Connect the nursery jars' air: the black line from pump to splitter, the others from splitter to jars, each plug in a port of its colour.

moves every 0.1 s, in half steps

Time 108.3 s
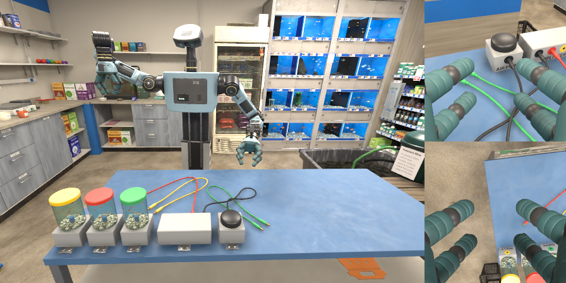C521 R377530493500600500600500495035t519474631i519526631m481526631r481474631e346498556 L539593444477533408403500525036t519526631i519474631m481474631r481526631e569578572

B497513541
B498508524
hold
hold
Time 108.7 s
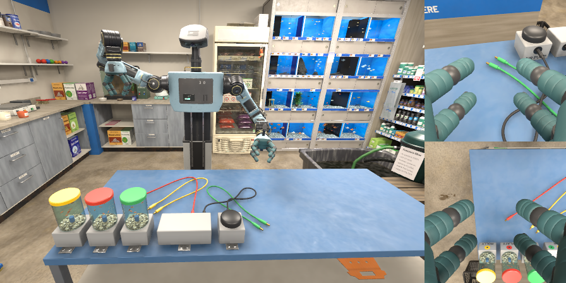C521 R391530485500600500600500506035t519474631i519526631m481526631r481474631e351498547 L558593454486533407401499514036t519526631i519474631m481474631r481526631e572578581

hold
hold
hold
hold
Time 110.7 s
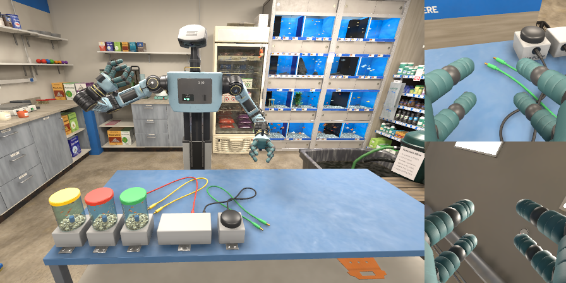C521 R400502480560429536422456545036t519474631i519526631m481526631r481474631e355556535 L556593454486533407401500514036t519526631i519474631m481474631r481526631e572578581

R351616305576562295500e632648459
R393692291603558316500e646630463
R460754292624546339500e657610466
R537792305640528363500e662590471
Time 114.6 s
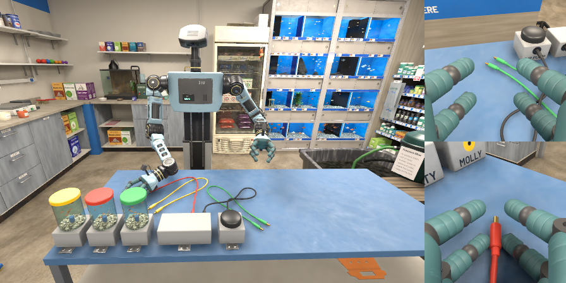C521 R412632430430532436432500574015t519484631i519516631m481513631r481487631e414590528 L557593454486533407401500514036t519526631i519474631m481474631r481526631e572578581

Rm499485492r499515492
Rm499486492r499514492
Rm499486493r499515493
R498504502m498486493r499514493
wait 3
R498492502
R498478502
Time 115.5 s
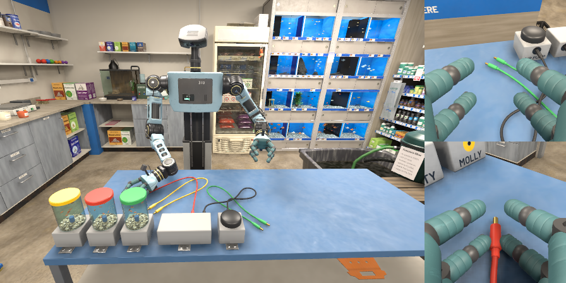C521 R411632430430532436432500574015t519484631i519516631m481511630r481489629e414590528 L557593454486533407401500514036t519526631i519474631m481474631r481526631e572578581

R498454500e483502507
R496430501500496498500e473502512
R493406497500484498500e453504523
R493394495500466498500e432504534
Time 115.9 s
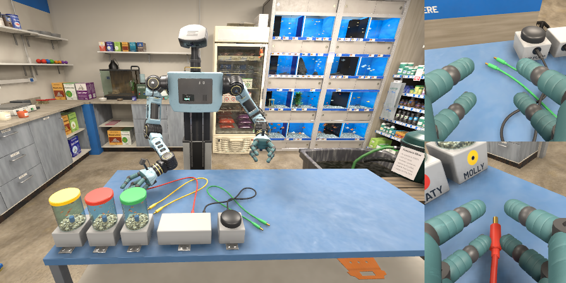C521 R411623429432533434430500572015t519484631i519516631m481511630r481489629e410591530 L557593454486533407401500514036t519526631i519474631m481474631r481526631e572578581

R492404489500450500500e411500541
R494426485498440500500e399492541
R493456479498434500500
R494480473498430500500
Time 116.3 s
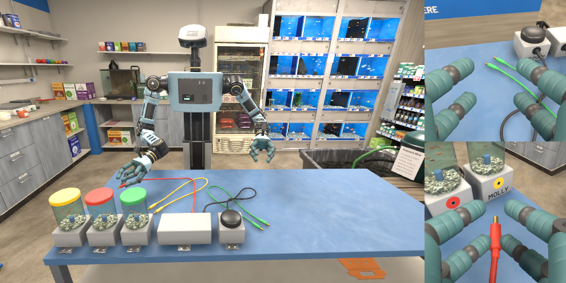C521 R411611427450534420415501553015t519484631i519516631m481511630r481489629e396590536 L557593454486533407401500514036t519526631i519474631m481474631r481526631e572578581

R495506464498430500500
R496524458498430500500
R497544448498434500500
R497556440500440498500
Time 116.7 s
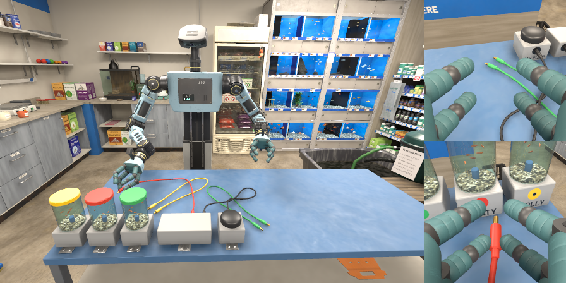C521 R411612419487533406401500514015t519484631i519515631m481511629r481489629e382585537 L556593454486533407401500514036t519526631i519474631m481474631r481526631e572578581

R495560438500456498500
R496554442500472498500
R497544454
R501532467
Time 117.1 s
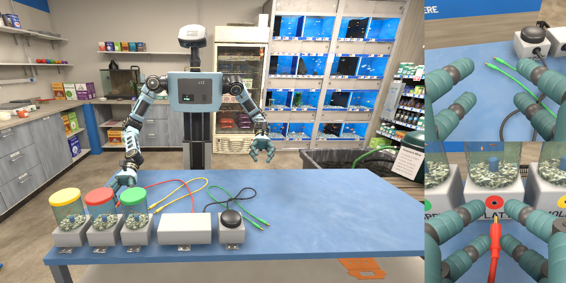C521 R411621410505532406400501495015t519484631i519515631m481511629r481489629e382583531 L556593453486533407401500514036t519526631i519474631m481474631r481526631e572578581

R501518482
hold
hold
hold
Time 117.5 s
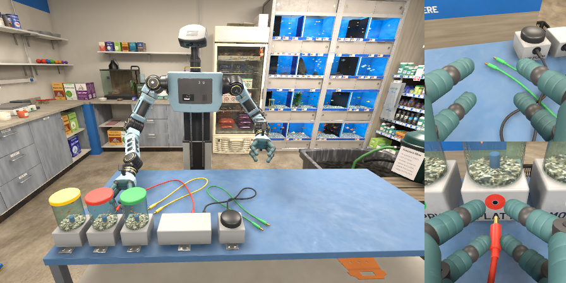C521 R412623407506532406400501494015t519484631i519515631m481511629r481489629e384583529 L557593454486533407401500514036t519526631i519474631m481474631r481526631e572578581

hold
hold
hold
Rm500481489r500519489
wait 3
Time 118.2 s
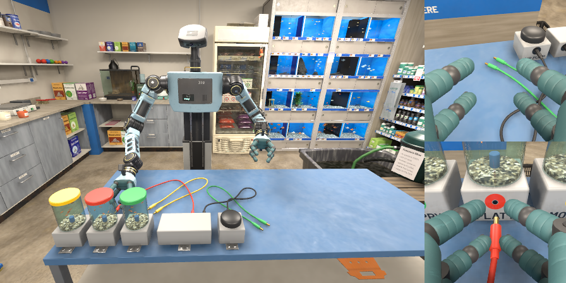C521 R412624407506533406400501494015t519484631i519515631m481511629r481489629e384583528 L556593454486533407401500514036t519526631i519474631m481474631r481526631e572578581

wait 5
R499498494500498500500
R500498488500496500500
R499498480500494500500
R501500478500492500500
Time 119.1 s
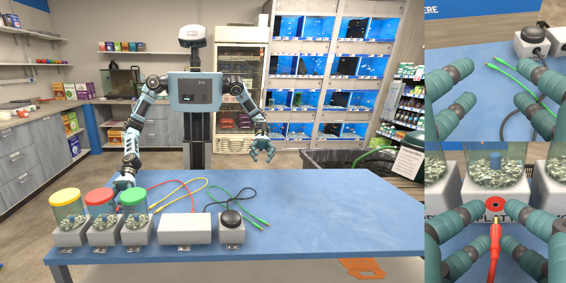C521 R412624405508533406400501492015t519484631i519515631m481511629r481489629e385583527 L556593454486533407401500514036t519526631i519474631m481474631r481526631e572578581

R501500478
R501498480
R500498484
R500498486
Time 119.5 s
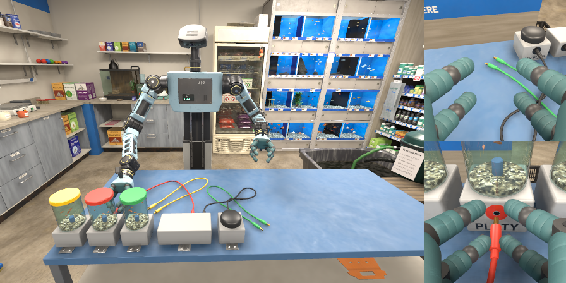C521 R412624402510533406401501490015t519484631i519515631m481511629r481489629e386581523 L556593454486533407401500514036t519526631i519474631m481474631r481526631e572578581

R501498490502500500500
R501498490504500499500
R501496490506500501500
R500496488506500501500
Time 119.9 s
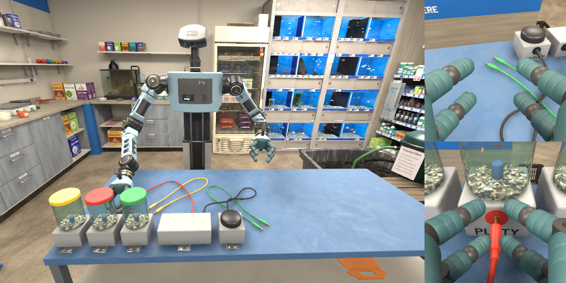C521 R412624400510534407401501490015t519484631i519515631m481511629r481489629e386580521 L556593454486533407401500514036t519526631i519474631m481474631r481526631e572578581

R500496486
R500498484
R499498482
R499500482e505488479
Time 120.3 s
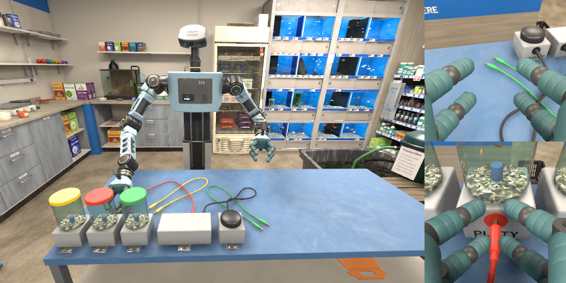C521 R412623398510536407401501490015t519484631i519515631m481510628r481489628e385578518 L556593454486533407401500514036t519526631i519474631m481474631r481526631e572578581

Re504490483
hold
R501498490
hold
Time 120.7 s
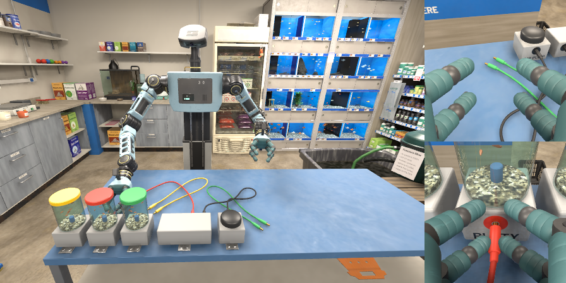C521 R412624398510537407401501490015t519484631i519515631m481510628r481489628e385577516 L556593454486533407401500514036t519526631i519474631m481474631r481526631e572578581

hold
R500498498500500500500m500486494r500515493
R499500504m500495498r500505498
R499500506t500499500i500501500m500501500r500499500
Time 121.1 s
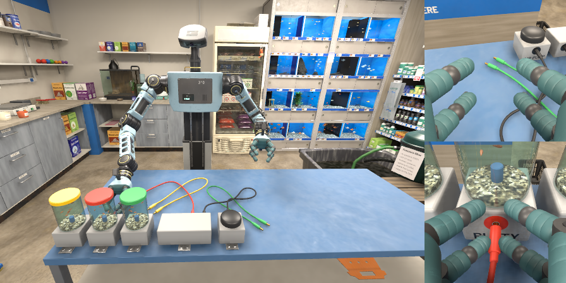C521 R412624398510537408401501490015t519484631i519515631m481510628r481488628e384576516 L556593454486533407401500514036t519526631i519474631m481474631r481526631e572578581

R499500506t500497500i500503500m500503500r500497500
R500500512498502500500
R501500520494504501500
R502500526492506501500t500499500
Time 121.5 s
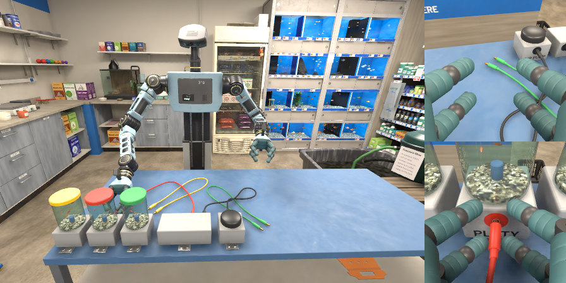C521 R412624398510537407401501490020t519482631i519518631m481513628r481485628e384577518 L557593453486533407401500514036t519526631i519474631m481474631r481526631e572578581

R500500526492508501500t500499500i500502500
R499498520
Rm500502501r500499501
Rm500504502r500497502
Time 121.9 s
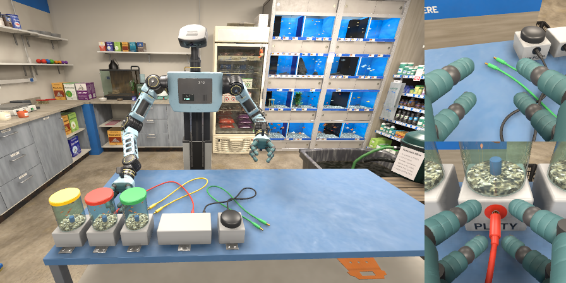C521 R412624402506533406400500494023t519481631i519520631m481514628r481485628e385580522 L557593454486533407401500514036t519526631i519474631m481474631r481526631e572578581

Rm500505502r500496502
Rm500505502r500496502
Rt500499500
Rm500490501r500508501
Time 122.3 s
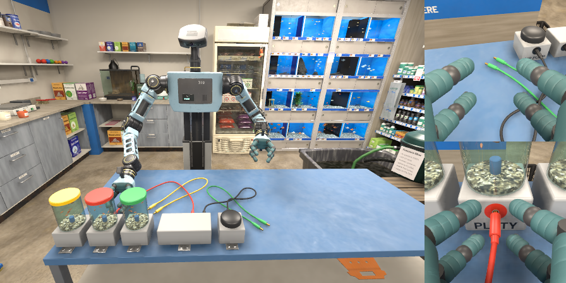C521 R412624402506533406400500494023t519480631i519520631m481518630r481482631e385581523 L556593453486533407401500514036t519526631i519474631m481474631r481526631e572578581

Rm500475488r500525488
Rm500475488r500525488
Rm500476486r500524486
Rm500476486r500524486
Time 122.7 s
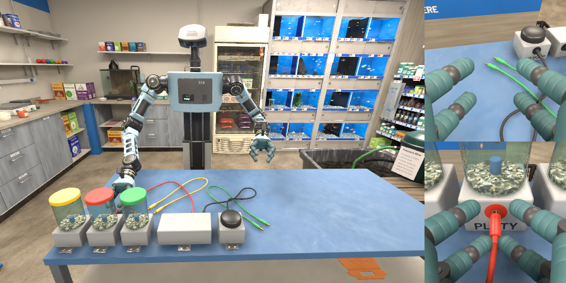C521 R412624402506533406400500494024t519480631i519520631m481509628r481490629e385581522 L557593453486533407401500514036t519526631i519474631m481474631r481526631e572578581

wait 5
R498498498
R497496492
R499496482
R500498472
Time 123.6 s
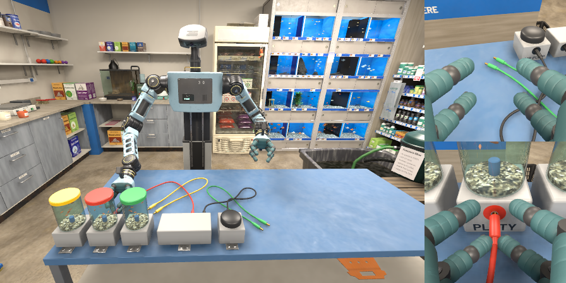C521 R412624401506533406400500494024t519480631i519520631m481509628r481490629e385580522 L556593454486533407401500514036t519526631i519474631m481474631r481526631e572578581

R501500464500500500500
R502500457
R502498455
R501498453
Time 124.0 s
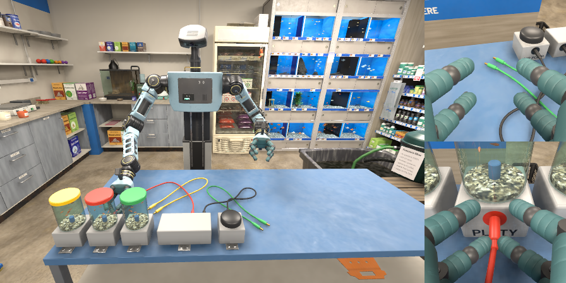C521 R412624399506535406400500494024t519480631i519520631m481509627r481490627e388579518 L556592455486532406401500514036t519526631i519474631m481474631r481526631e572578581

R501500462
R501500464
R499498476
R499498490
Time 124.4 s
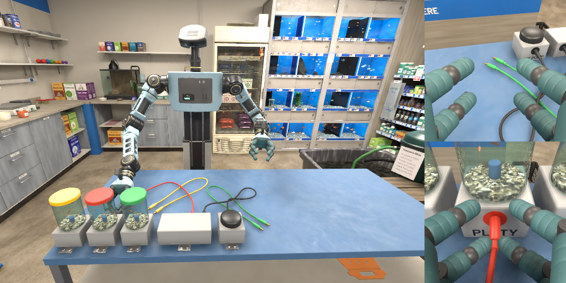C521 R412624399506535407400500494024t519480631i519520631m481509627r481490627e388578517 L556593455486532406401500514036t519526631i519474631m481474631r481526631e572578580

R498498502
R497496510
R498496512
R500496514
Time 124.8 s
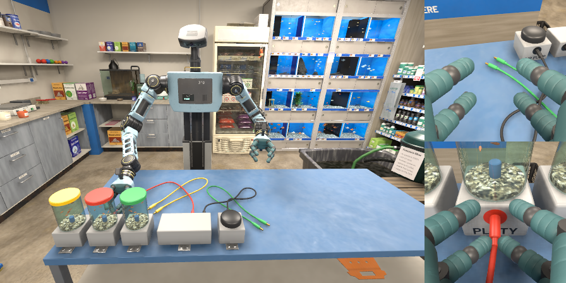C521 R412624400506534406400500494024t519480631i519520631m481509628r481490628e385579520 L557593453487533407401500514036t519526631i519474631m481474631r481526631e572578581

R500496512
hold
hold
hold
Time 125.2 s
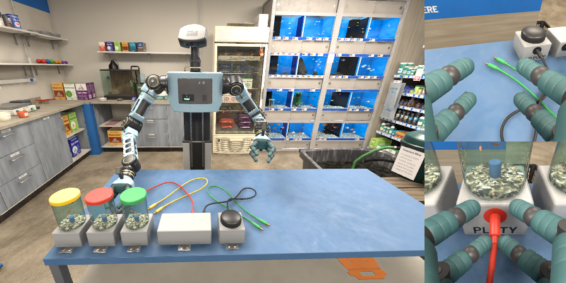C521 R412624401506534406400500494024t519480631i519520631m481509628r481490629e385580521 L557593453486533407401500514036t519526631i519474631m481474631r481526631e572578581

R499498508t500496500i500505500m500496498r500504498 L485498492500502500500
R500496512t500494500i500506500m500522503r500480502 L467500480500506500500
R499490518t500495500m500525502r500477502 L444504463500512500500
R497480525m500523502 L426508450500518500500
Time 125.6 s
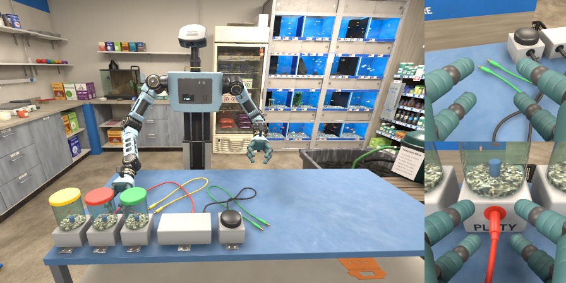C521 R412623403506533406400500494034t519474631i519525631m481526631r481474631e384580522 L551594450483533407402500518036t519526631i519474631m481474631r481526631e571579578

R495466535m500507500r500494501 L410514434500526500500
R493452549m500498500r500502500e445484538 L396520422500534500500
R488436572500496500500m500495500e423472553 L387526417500538500500
R483424591500490500500r500503500 L387530417500540498500
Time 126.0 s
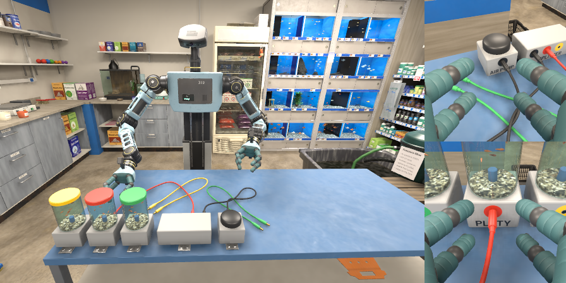C521 R410615410506534406400500493035t519474631i519526631m481528631r481472631e376578527 L535597437467533411406499534036t519526631i519474631m481474631r481526631e573581562

R477416608498484500500r500502500 L390532423500540498500
R472414615498480500500 L396534426500536498500
R468418618498478500500 L410534434500530498500
R465424612498478498500e404370566 L425532442500522500500
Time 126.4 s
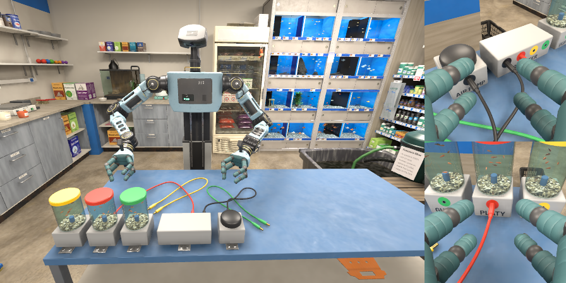C521 R405603428515533407401500484035t519474631i519526631m481527631r481474631e359565540 L518603425451533419414500551036t519526631i519474631m481474631r481526631e573578543

R468434602498480498500e423366553 L441526456500516500500
R472446589500484498500 L457520468500510500500
R480460572500488500500 L473512482
R488470554500492500500
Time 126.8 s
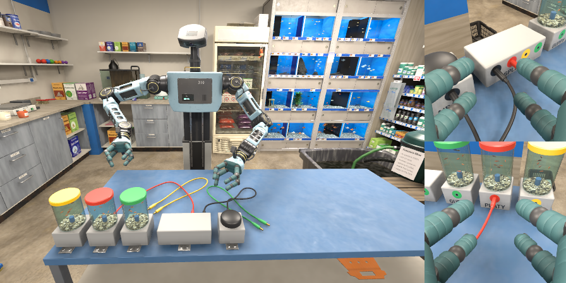C521 R400595442522533408403500476035t519474631i519526631m481527631r481474631e348544547 L511606420447532422417500556036t519526631i519474631m481474631r481526631e570576533

R495480533
R501488518
hold
hold
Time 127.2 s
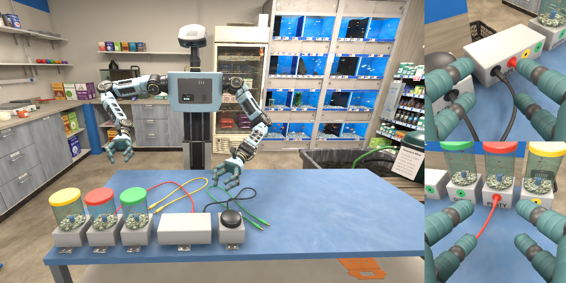C521 R400593444524533409403500475035t519474631i519526631m481527631r481474631e346535546 L511606420447533422417500556036t519526631i519474631m481474631r481526631e570576532

hold
hold
hold
B500499500
B500494500
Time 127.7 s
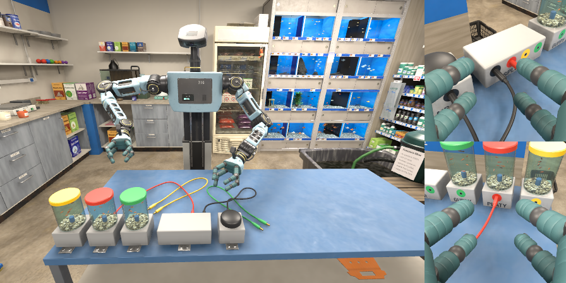C521 R400593444524533409403500475035t519474631i519526631m481527631r481474631e346535546 L511606420447532422417500556036t519526631i519474631m481474631r481526631e569576532

B500484500
B500472500
B500462500
B500453500
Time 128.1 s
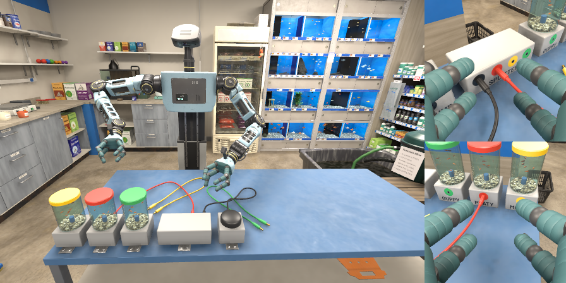C521 R388593444524533408403500475035t519474631i519526631m481527631r481474631e336535545 L498606419447532422417500556036t519526631i519474631m481474631r481526631e559576531

B500446500
B500442501
B501440501
B501441500
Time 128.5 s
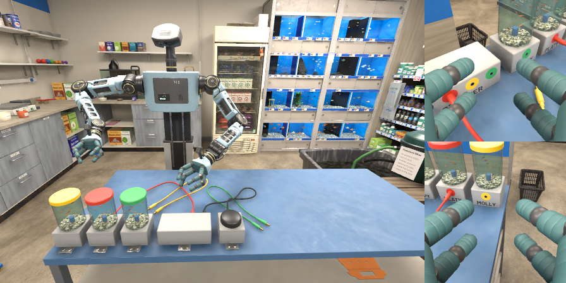C521 R363593442524533409403500475035t519474631i519526631m481527631r481474631e312535543 L473606417447532422417500556036t519526631i519474631m481474631r481526631e535576530

B500443500
B500449500
B500456500
B500466500
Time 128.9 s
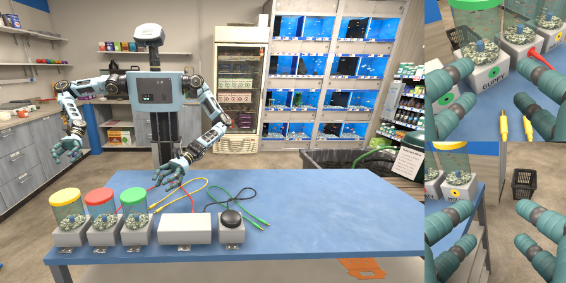C521 R341593441524533409403500475035t519474631i519526631m481527631r481474631e290535542 L452606416447533422417500556036t519526631i519474631m481474631r481526631e513576529

B500476500
B500488500
hold
L506500501
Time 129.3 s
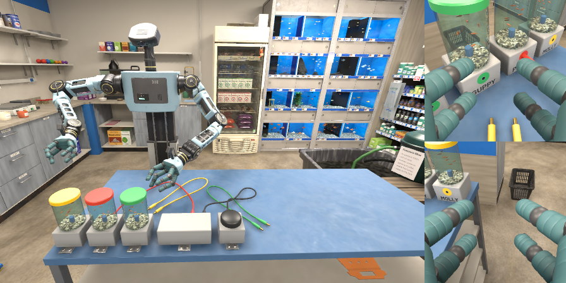C521 R337593440524533409403500475035t519474631i519526631m481527631r481474631e283535542 L448606416447533422417500556036t519526631i519474631m481474631r481526631e507576528

hold
hold
hold
L498512502t500493500i500507500m500507500r500493500
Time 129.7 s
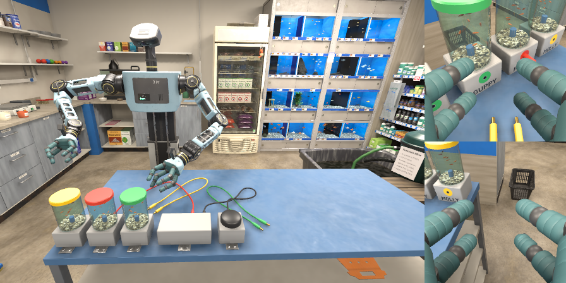C521 R338593440524533409403500475035t519474631i519526631m481527631r481474631e283535542 L448606416447533422417500556036t519526631i519474631m481474631r481526631e507576528

L500526502t500495499i500507499m500508498r500492498
L503546504500498500500t500480493i500530488m500530487r500469487
L502558502t500496500i500504500m500505500r500495500
L502572502500496500500t500499502i500501502m500500502r500499502
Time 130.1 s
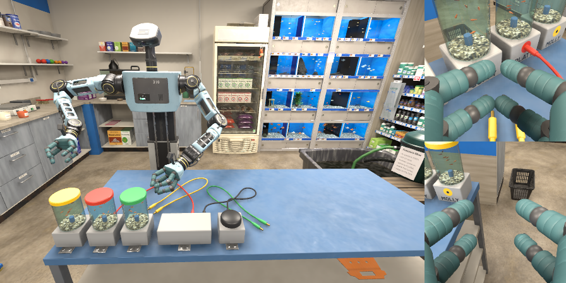C521 R338593440524533409403500475035t519474631i519526631m481527631r481474631e283535542 L448612416447532421417500556003t519512627i519492626m481492626r481507626e506576528

L502578502500496498500t500498501i500504501m500503501r500497501
L500578502t500478488i500532480m500531480r500469480
L500572502t500492497i500511496m500511496r500489496
L502560502t500507503i500489504m500491504r500510504
